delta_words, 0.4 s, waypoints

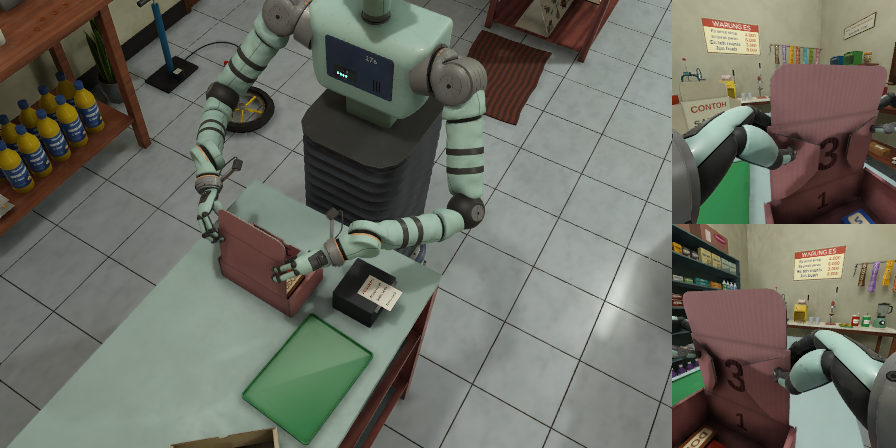R -241 1202 851, 53 60 -60, -50 -35 -79, 1, tips 14 39 99, 16 52 104, 3 54 103. L -108 1202 765, -77 60 21, 49 34 80, 11, tips 14 -35 102, 17 -54 105, 3 -63 105. Base. Camera 2180, 1 80 59, 100 -2 0

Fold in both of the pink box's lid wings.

R right 6 down 6 near 12 tipaway 3 ccw 3 tipright 14 open 34t498472505i501512502m500509503 L left 12 down 4 tipaway 14 cw 3 tipleft 3 open 14t499507503i500494501m500492500 B500500500
